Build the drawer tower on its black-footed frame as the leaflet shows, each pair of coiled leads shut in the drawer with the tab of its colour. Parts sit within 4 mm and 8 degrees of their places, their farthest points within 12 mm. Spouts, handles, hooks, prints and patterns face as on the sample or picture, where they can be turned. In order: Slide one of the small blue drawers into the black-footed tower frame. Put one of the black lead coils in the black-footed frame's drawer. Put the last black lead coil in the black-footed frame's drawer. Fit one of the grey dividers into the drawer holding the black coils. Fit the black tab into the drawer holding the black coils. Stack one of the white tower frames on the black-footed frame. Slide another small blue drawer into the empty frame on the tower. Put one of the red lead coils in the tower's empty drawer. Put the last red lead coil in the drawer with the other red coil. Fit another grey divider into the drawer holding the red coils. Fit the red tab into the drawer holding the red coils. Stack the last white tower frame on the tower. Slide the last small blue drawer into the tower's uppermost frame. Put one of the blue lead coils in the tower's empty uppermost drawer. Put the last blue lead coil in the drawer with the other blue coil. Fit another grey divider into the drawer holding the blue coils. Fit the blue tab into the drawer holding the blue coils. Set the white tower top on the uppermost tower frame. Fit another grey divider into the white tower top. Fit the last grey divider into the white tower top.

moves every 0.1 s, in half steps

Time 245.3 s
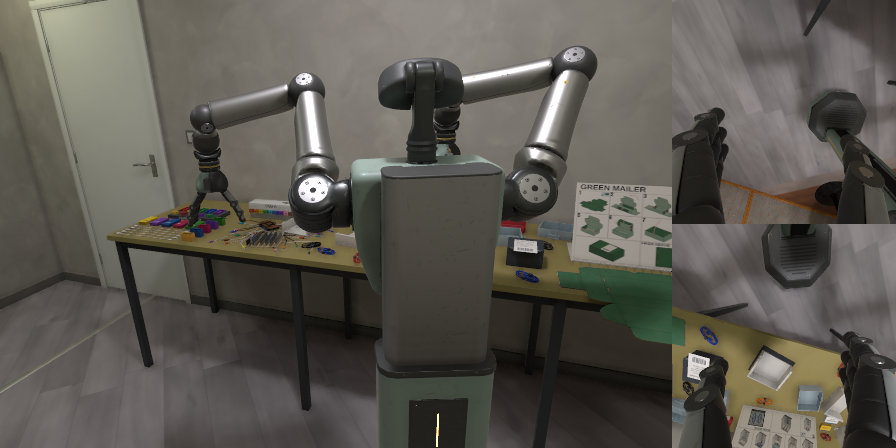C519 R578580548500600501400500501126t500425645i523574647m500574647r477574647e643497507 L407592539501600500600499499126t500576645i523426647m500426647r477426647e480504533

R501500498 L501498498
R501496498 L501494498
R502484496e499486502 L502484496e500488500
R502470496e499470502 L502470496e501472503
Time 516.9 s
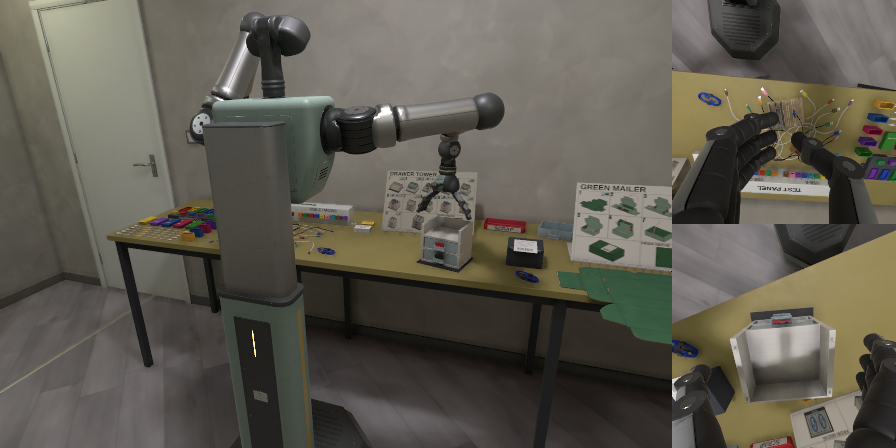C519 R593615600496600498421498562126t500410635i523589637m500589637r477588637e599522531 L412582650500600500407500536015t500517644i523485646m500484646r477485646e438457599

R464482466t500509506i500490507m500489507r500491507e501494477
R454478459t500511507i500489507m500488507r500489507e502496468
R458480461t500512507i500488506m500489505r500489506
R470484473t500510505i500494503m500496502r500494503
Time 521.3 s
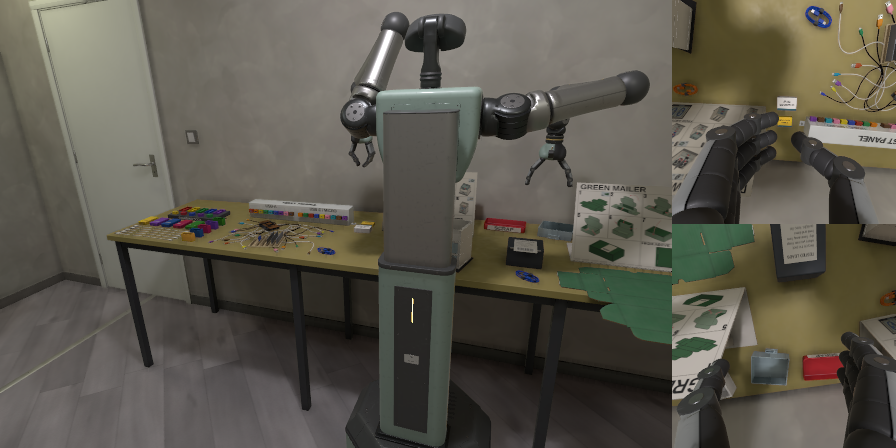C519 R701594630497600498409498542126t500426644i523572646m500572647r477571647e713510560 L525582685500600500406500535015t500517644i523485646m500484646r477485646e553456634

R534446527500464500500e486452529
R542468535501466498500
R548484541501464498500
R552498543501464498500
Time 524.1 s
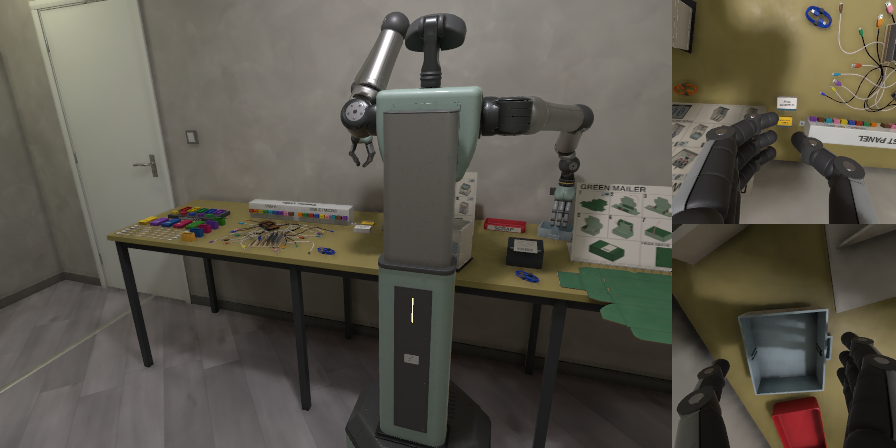C519 R735646660500600501441501419126t500426644i523572646m500572647r477571647e703538602 L525582685500600500406500535015t500517644i523485646m500484646r477485646e553456635

R489536500
R494532500
R496524498
hold
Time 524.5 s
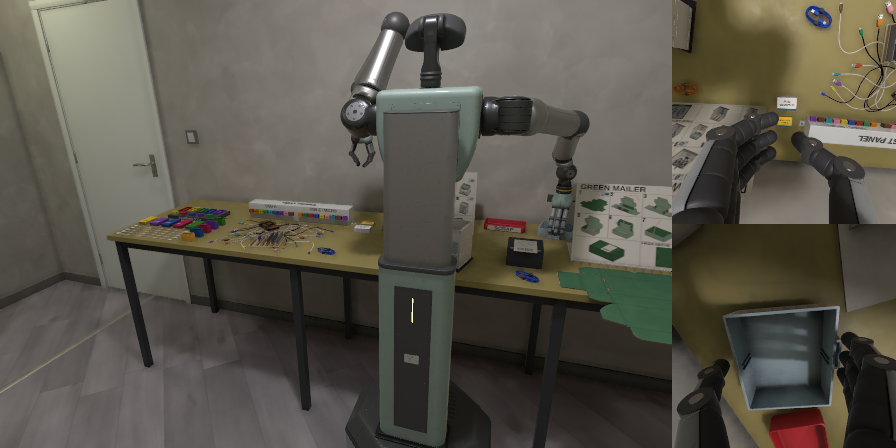C519 R734654661500600501441501420126t500426644i523572646m500572647r477571647e701542604 L525582685500600500406500535015t500517644i523485646m500484646r477485646e553456635

R496500498
hold
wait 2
Rt500505500i500496500m500498499r500498499
Rt500508500i500492500m500494499r500494499
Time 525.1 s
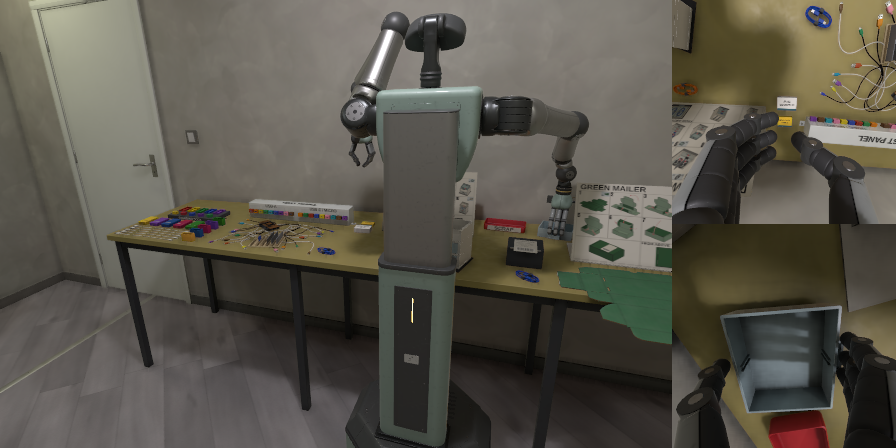C519 R734654661500600501441501419123t500429645i523569647m500570647r477570647e701543604 L525582685500600500406500535015t500517644i523485646m500484646r477485646e553456634

Rt500511500i500490500m500491499r500491499
Rt500510500i500494500m500490500r500490500
Ri500495500m500495500r500495500
Rt500497500i500499500m500499500r500499500
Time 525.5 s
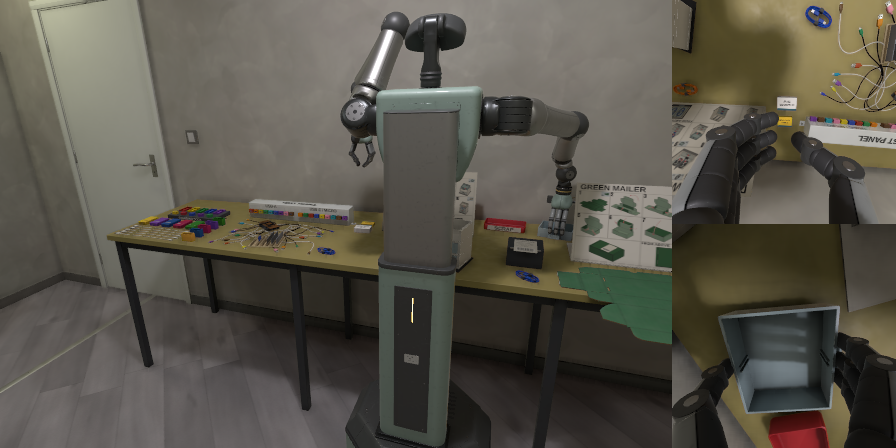C519 R734654661500600501441501419109t500435644i523562646m500562646r477562646e701543604 L525582685500600500406500535015t500517644i523485646m500484646r477485646e553456634

Rt500501502i500497501m500498501r500498501
Rt500506503i500496501m500497501r500496501
Rt500509503m500495501
hold
R496488498t500510502i500495501m500494501r500494501
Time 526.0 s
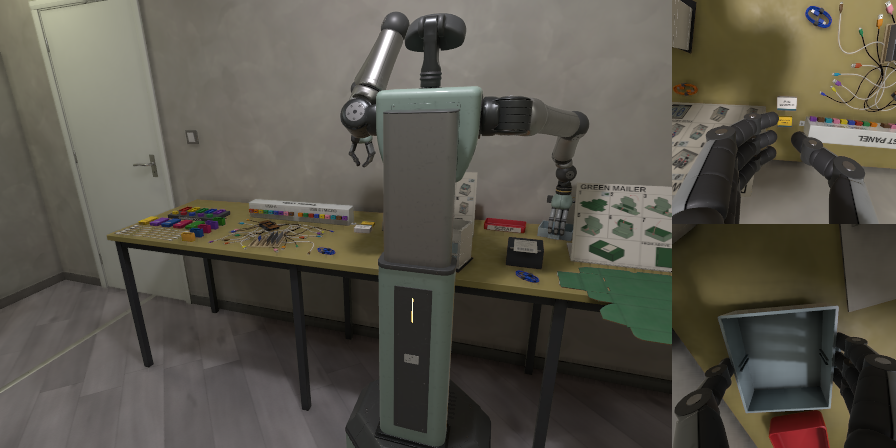C519 R734654661501600501441501419109t500435646i523561647m500561647r477562647e701543603 L525582685500600500406500535015t500517644i523485646m500484646r477485646e553456635

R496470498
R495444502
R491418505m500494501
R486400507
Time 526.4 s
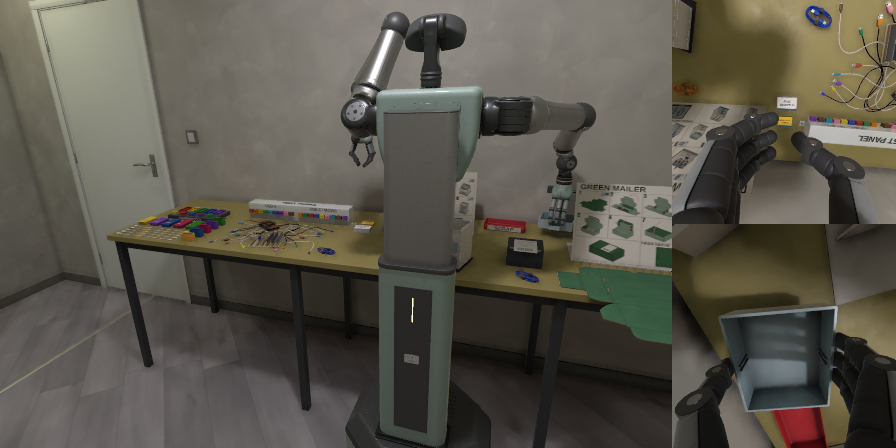C519 R733641662501600501441501419108t500435646i523561647m500561647r477561647e704536601 L526582685500600500406500535015t500517644i523485646m500484646r477485646e553456635

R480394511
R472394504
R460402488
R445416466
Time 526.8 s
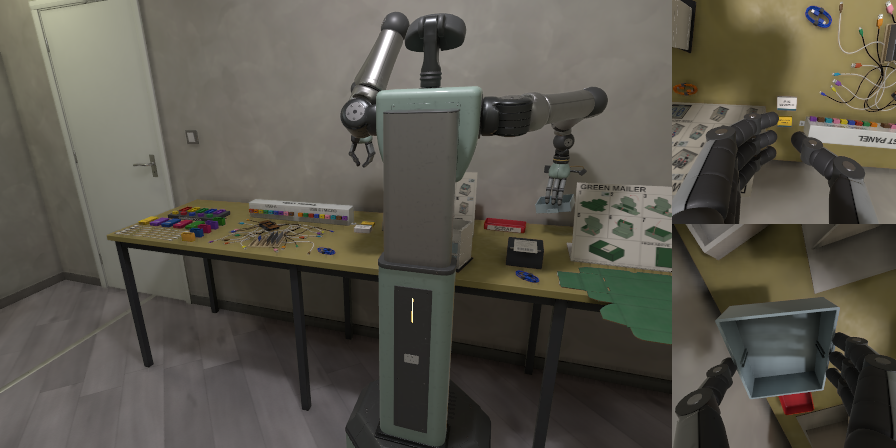C519 R726619661501600501441502419105t500436646i523562647m500560647r477557647e707523594 L525582685500600500406500535015t500517644i523485646m500484646r477485646e553456635

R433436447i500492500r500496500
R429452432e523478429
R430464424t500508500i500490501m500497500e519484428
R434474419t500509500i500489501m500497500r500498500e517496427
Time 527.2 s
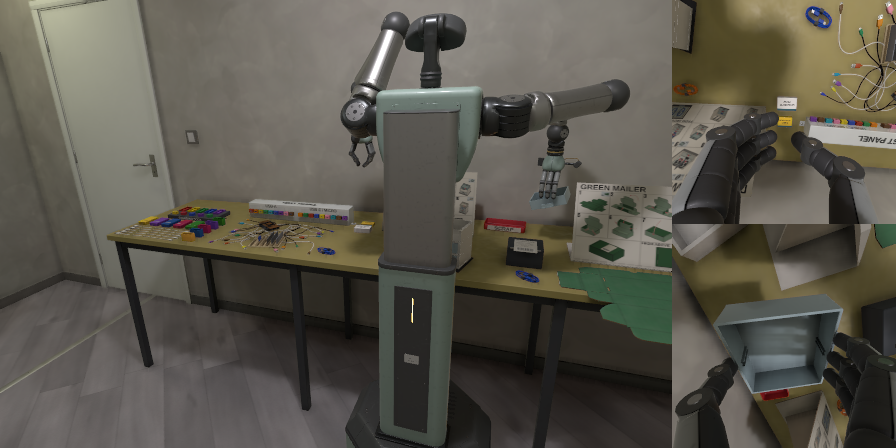C519 R712610646501600502441502419102t500437646i523562646m500557647r477554647e712518577 L525582684500600500406500535015t500517644i523485646m500484646r477485646e553456634

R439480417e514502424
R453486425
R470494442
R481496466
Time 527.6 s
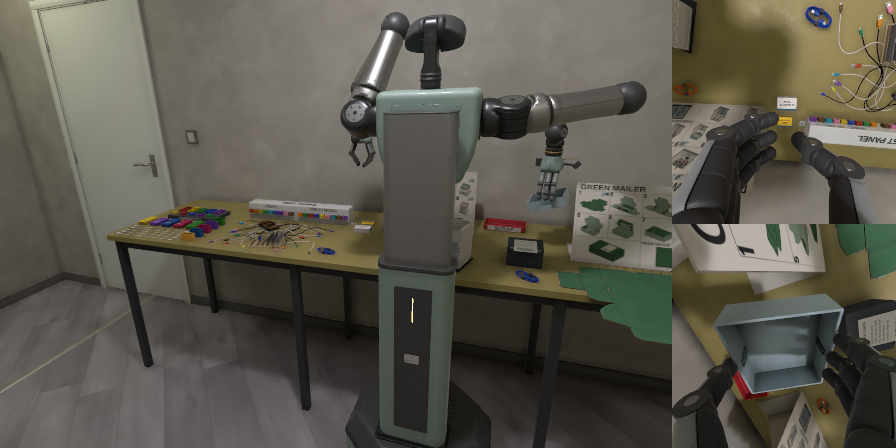C519 R703608632501600502441502419101t500438645i523562646m500556647r477553647e715519562 L525582684500600500406500535015t500517644i523485646m500484646r477485646e553457634

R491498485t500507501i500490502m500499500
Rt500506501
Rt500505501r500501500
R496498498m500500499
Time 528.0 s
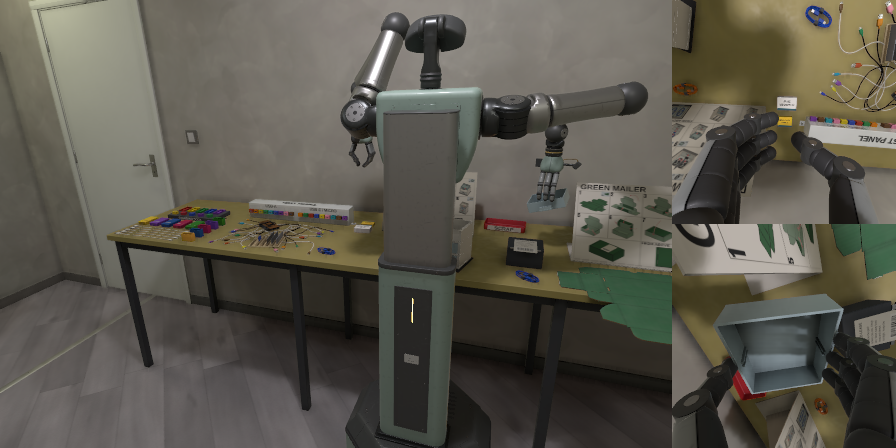C519 R703608631501600501441501419102t500437645i523562646m500556647r477553647e715520561 L525582685500600500406500535015t500517644i523485646m500484646r477485646e553457634

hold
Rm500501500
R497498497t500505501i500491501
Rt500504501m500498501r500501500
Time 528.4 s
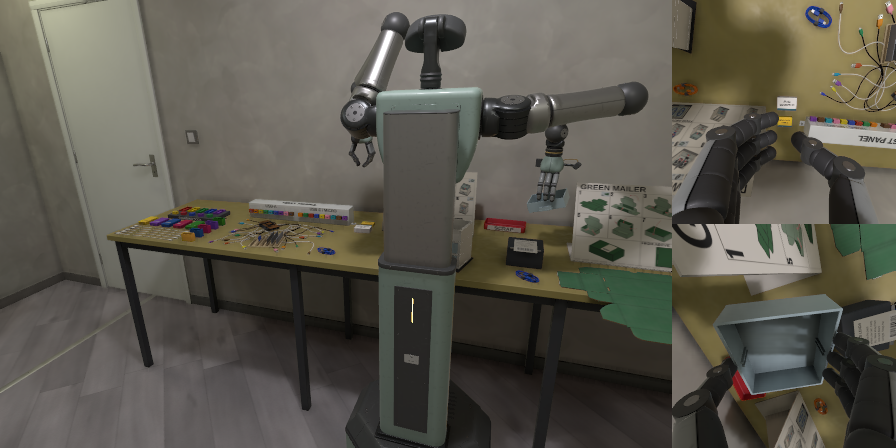C519 R703609631501600501441501419103t500437645i523562646m500557647r477553647e715520561 L525582685500600500406500535015t500517644i523485646m500484646r477485646e553457634

R496498498
Rt500506501i500491501
hold
R496498498t500509501i500489501m500497500r500498500
R491504501
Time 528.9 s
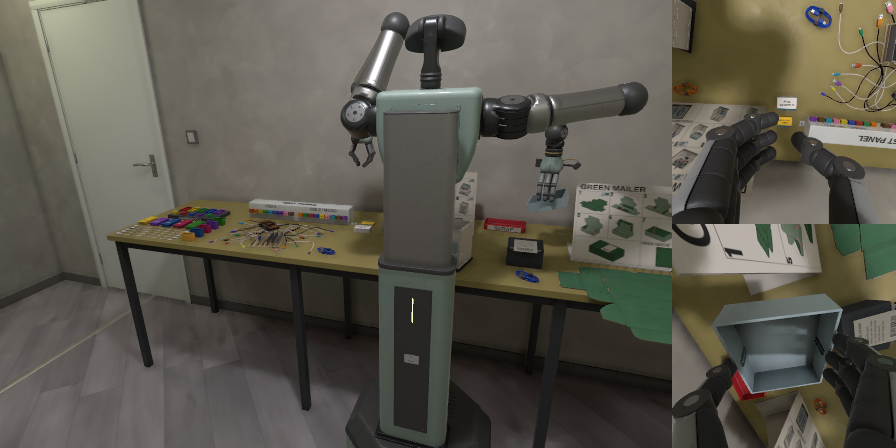C519 R703609631501600501441501419101t500437645i523562646m500555647r477553647e715520561 L525582685500600500406500535015t500517644i523485646m500484646r477485646e553457634

R485512505
R477520510t500507501m500499500
R469528511t500506501i500490502m500501500
R464538513t500505501r500501500
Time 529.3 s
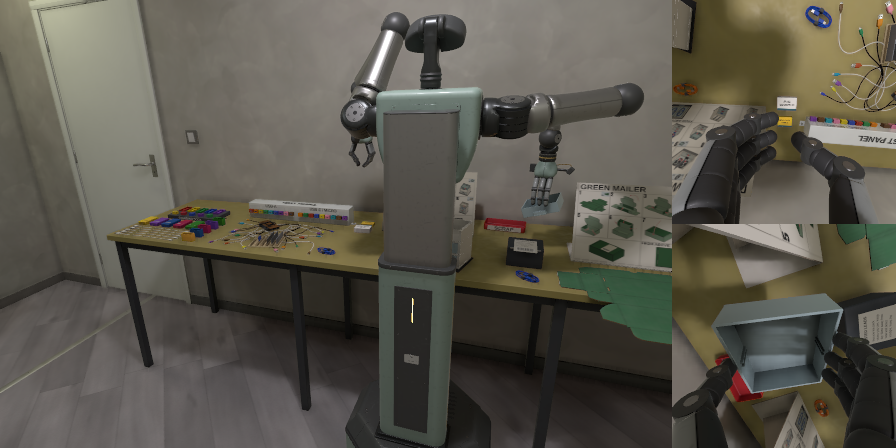C519 R698615633501600501441501419100t500436645i523562646m500555647r477552647e715521565 L525582685500600500406500535015t500517644i523485646m500484646r477485646e553457634

R460542518t500504501i500491502
R458544517i500492501r500502500
R456544517502500501500
R459546516e493508543
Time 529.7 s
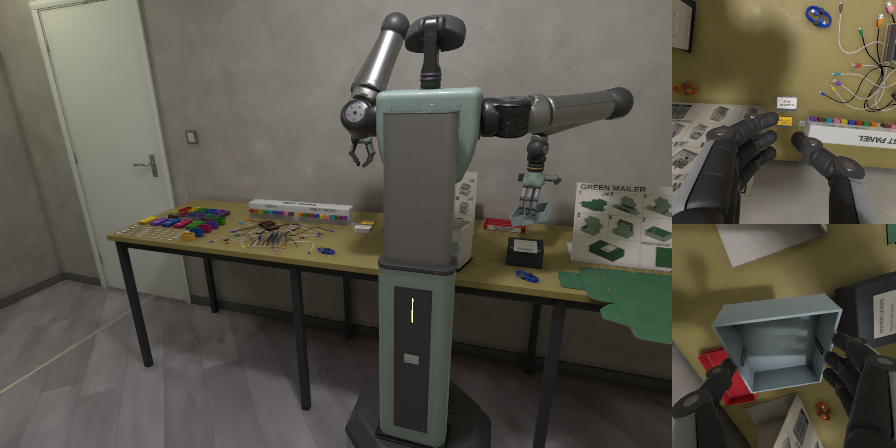C519 R689625638500600501441501419101t500436645i523561646m500555647r477554647e714524573 L525582685500600500406500535015t500517644i523485646m500484646r477485646e553457634

R463546515t500505501m500499500e489512547
R469550513t500506501i500492501r500499500
R473552508
R482546506
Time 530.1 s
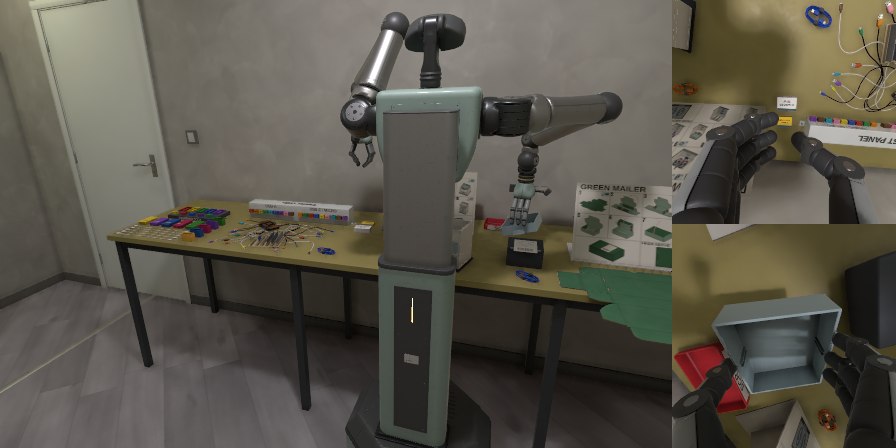C519 R683636641500600501441501419101t500436645i523561646m500554647r477554647e712527582 L525582685500600500406500535015t500517644i523485646m500484646r477485646e553456634

R488540502
R494530500
R496522498
R498516499
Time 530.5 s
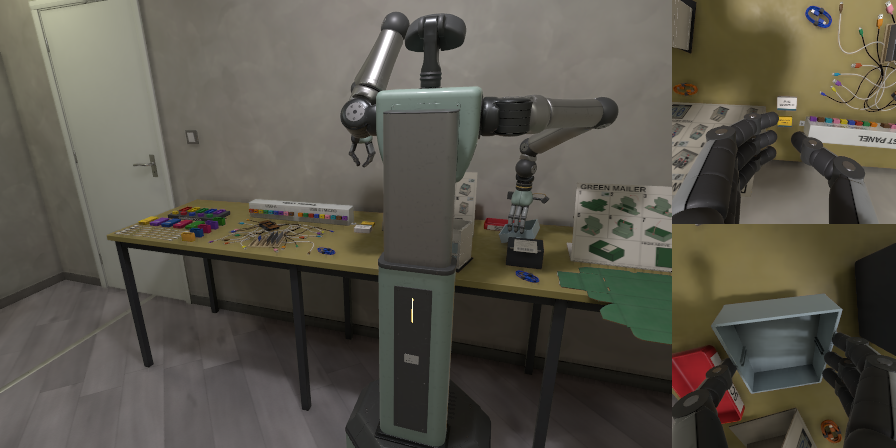C519 R682643641500600501441501419101t500436645i523561646m500554647r477553647e711531585 L525582685500600500406500535015t500517644i523485646m500484646r477485646e553456634

R498512499
R503508497502500505500
R506508496503500510500t500505501
R509508495505500515500
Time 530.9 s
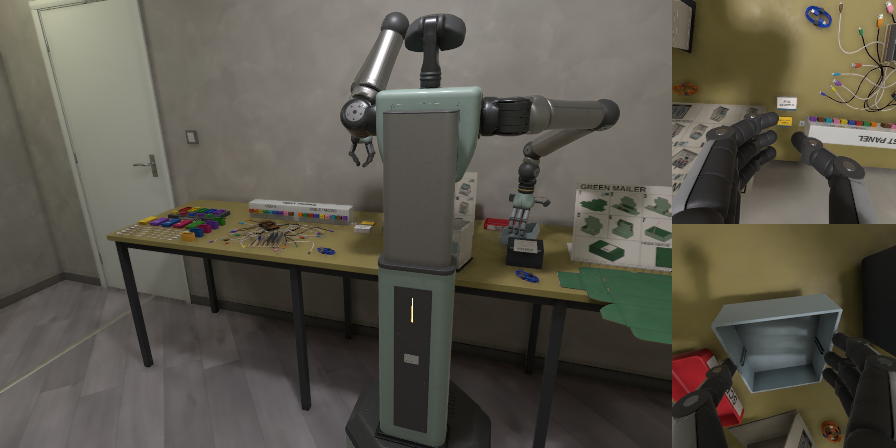C519 R683646641495600503441499419101t500436645i523561646m500554647r477553647e711533583 L525582685500600500406500535015t500517644i523485646m500484646r477485646e553456634

R511510494506500518500
R513510495507500520500
R510512496506500522500
R510514496507500520500
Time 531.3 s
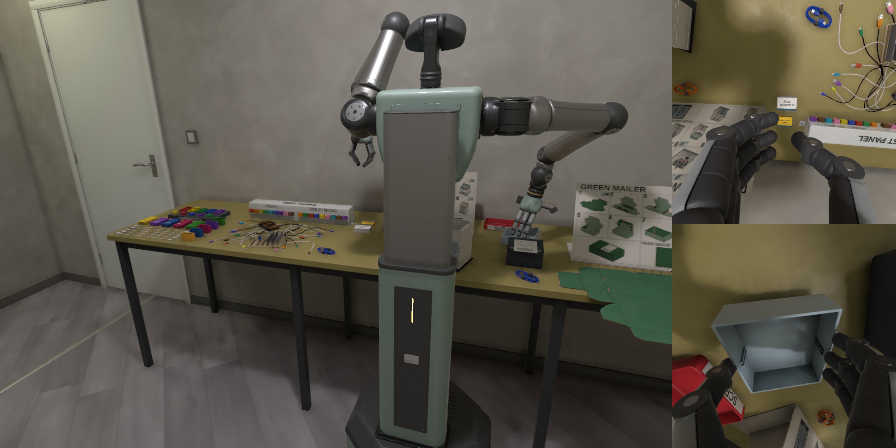C519 R686649640480598507441494419101t500436645i523561646m500554647r477553647e713535576 L525582684500600500406500535015t500517644i523485646m500484646r477485646e553456634

R508512497508500518500
R506510496506500518500
R503508497503500514500
R502504496501500507500
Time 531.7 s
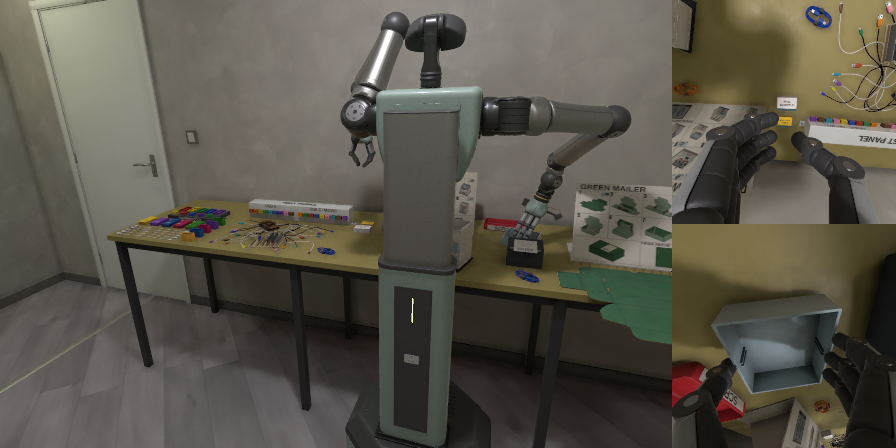C519 R688652640469594510443490419101t500436645i523561646m500554647r477553647e714537572 L525582685500600500406500535015t500517644i523485646m500484646r477485646e553456635

hold
hold
R498498499t500504501i500494501r500501500
Rt500501500i500498500r500501500
Rt500499500i500501500m500501500
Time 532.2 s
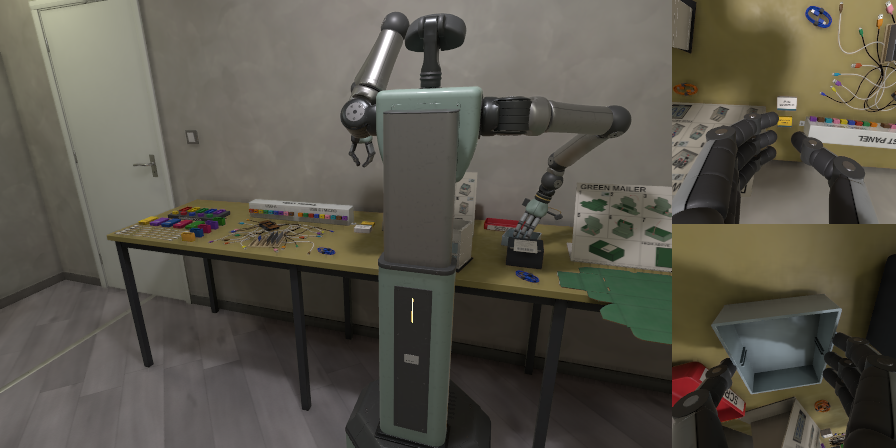C519 R688652640469594511443490419101t500435645i523562646m500554647r477554647e714537572 L525582685500600500406500535015t500517644i523485646m500484646r477485646e553456635

hold
Rt500499500i500501500m500502500r500501500
Rt500499500i500501500m500502500r500502500
Rt500497500i500503500m500504500r500504500
Rt500495500i500506500m500509500r500510500
Rt500493500i500508501m500512500r500513500
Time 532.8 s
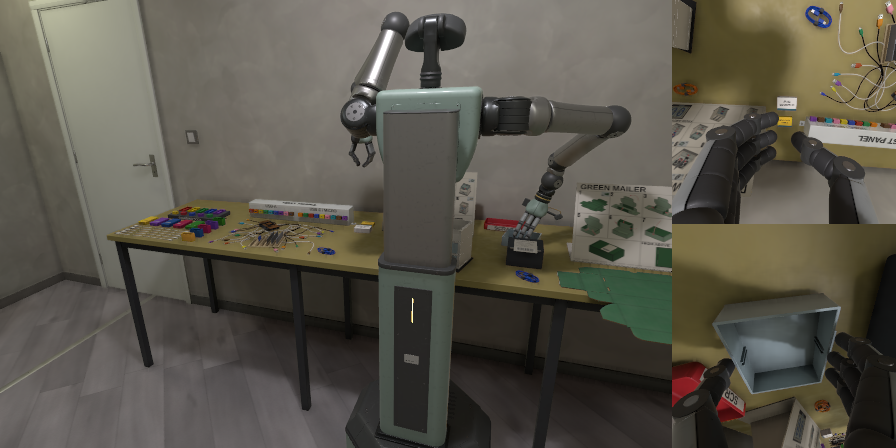C519 R688652640469594511443490419110t500432645i523566646m500559647r477559648e714537572 L525582685500600500406500535015t500517644i523485646m500484646r477485646e553456635

Ri500508501m500510500r500512500
Ri500503500m500508499r500508499
hold
Rm500502500
hold
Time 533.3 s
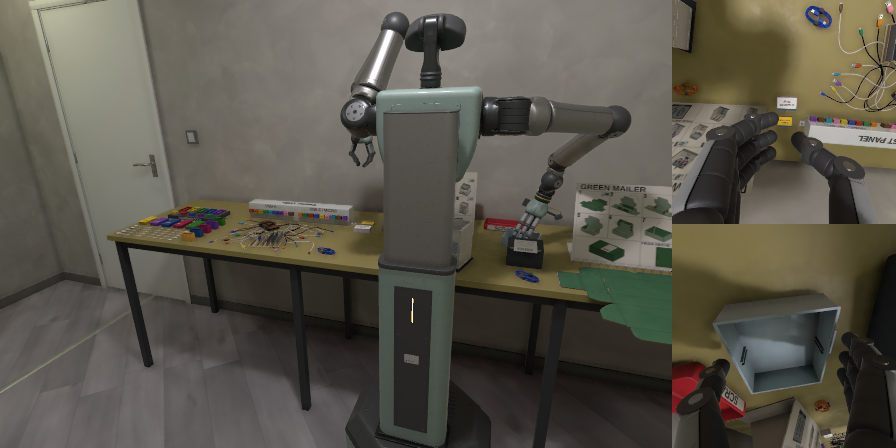C519 R688652640469594511443490419126t500427645i523572646m500572647r477571647e714537572 L525582685500600500406500535015t500517644i523485646m500484646r477485646e553456635

hold
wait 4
R496500498498500495500
R496500498495500487500
R493500501493500480500e494488530
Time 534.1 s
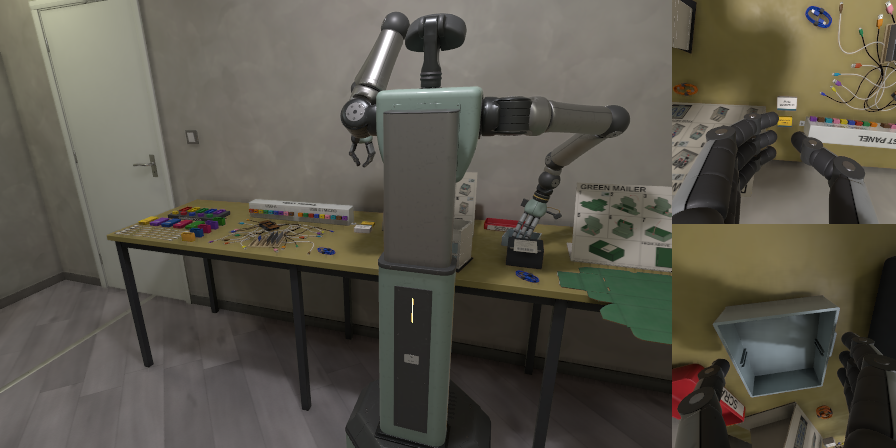C519 R688652640475596508442492419126t500426645i523572646m500572647r477572647e713537574 L525582684500600500406500535015t500517644i523485646m500484646r477485646e553456635

R493502501494498474500
R494504500492498471500
R494502500492500473500
R496502500492500477500
